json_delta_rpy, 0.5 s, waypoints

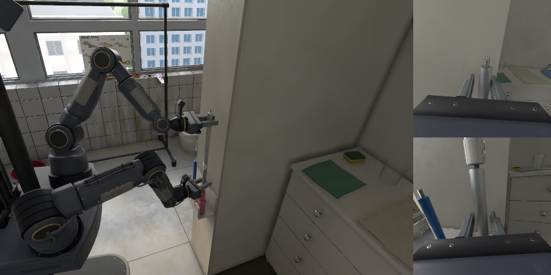R 647 153 809, 90 43 -9, 43 -90 0, 32. L 650 150 1156, 99 12 -2, 12 -99 0, 32. Base. Camera 344 -795 1715, 24 80 -55, 97 -24 7

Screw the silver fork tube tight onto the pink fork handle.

{"right": {"position": {"x": 1.8, "y": -10.7, "z": 0.1}, "rotation": {"roll": 0.4, "pitch": -0.1, "yaw": -33.8}, "grip": 0.13}, "left": {"position": {"x": -3.4, "y": 6.1, "z": 10.6}, "rotation": {"roll": 0.5, "pitch": -1.2, "yaw": 30.3}, "grip": 0.11}, "base": {"forward": 0.0, "left": 0.1, "turn_left": 0.0}}
